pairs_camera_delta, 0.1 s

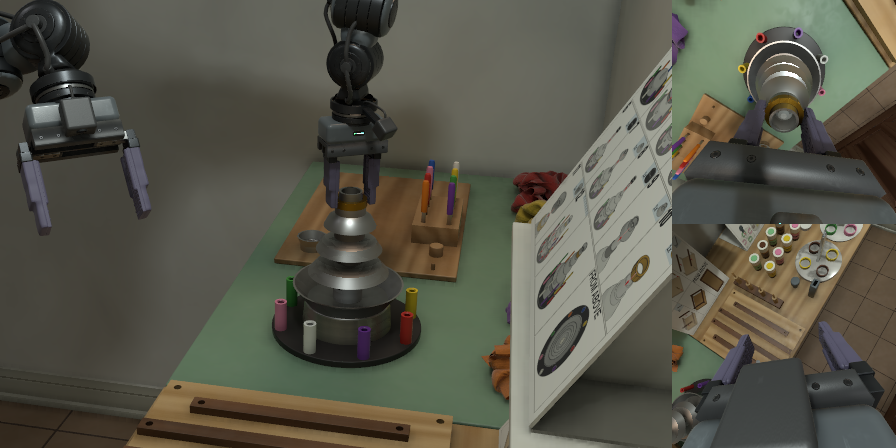R -257 -12 940, 29 93 -22, -88 17 -45, 94. L 23 -42 1351, -2 92 39, -95 10 -30, 50. Camera 1561, 2 -92 -39

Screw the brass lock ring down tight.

R: position x=+0 y=+0 z=+0 | L: position x=+0 y=+0 z=+0 rotation rx=-0.1 ry=+2.3 rz=+1.0 grip=-9
